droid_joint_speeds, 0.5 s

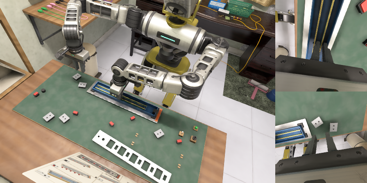R joints 107 73 -103 113 -84 92 -145, 385 -336 122, 0 0 -100, 7 -100 0, 27. L joints 90 -4 -97 84 -90 83 2, 378 -100 44, 0 0 -100, 100 7 0, 9. Torso joints 321. Base. Camera 809 156 728, -59 -22 -78, -47 87 11

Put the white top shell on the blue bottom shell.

[0.00, 0.00, 0.00, 0.00, 0.00, 0.00, 0.00, 0.76, 0.09, 0.16, 0.06, -0.03, 0.08, 0.07, 0.67, 0.91, 0.000, 0.000, 0.000, 0.000]
